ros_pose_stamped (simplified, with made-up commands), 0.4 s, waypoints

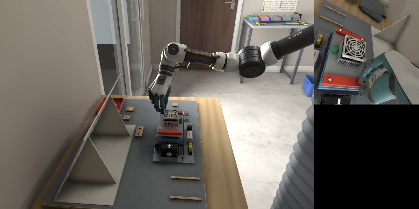R 543 -418 953, 0 0 -100, 64 76 0, 15, tips 14 31 124, 24 60 126, 6 60 125, -10 41 64, -21 39 58. Base. Camera 728 378 1466, -17 -84 -52, -98 21 -2
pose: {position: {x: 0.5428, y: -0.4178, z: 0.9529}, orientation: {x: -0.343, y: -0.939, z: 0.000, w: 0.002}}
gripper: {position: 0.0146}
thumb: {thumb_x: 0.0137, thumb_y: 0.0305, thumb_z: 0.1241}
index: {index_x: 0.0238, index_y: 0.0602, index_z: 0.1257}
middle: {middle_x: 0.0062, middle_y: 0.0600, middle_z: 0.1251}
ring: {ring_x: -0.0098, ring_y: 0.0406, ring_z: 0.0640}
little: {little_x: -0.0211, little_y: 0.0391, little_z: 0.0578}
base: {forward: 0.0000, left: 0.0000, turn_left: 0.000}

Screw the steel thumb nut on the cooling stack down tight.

pose: {position: {x: 0.5424, y: -0.4173, z: 0.9529}, orientation: {x: -0.578, y: -0.816, z: -0.001, w: 0.000}}
gripper: {position: 0.0000}
thumb: {thumb_x: 0.0191, thumb_y: 0.0620, thumb_z: 0.1113}
index: {index_x: 0.0209, index_y: 0.0447, index_z: 0.1195}
middle: {middle_x: 0.0050, middle_y: 0.0469, middle_z: 0.1182}
ring: {ring_x: -0.0098, ring_y: 0.0407, ring_z: 0.0595}
little: {little_x: -0.0209, little_y: 0.0399, little_z: 0.0543}
base: {forward: 0.0000, left: -0.0002, turn_left: 0.000}
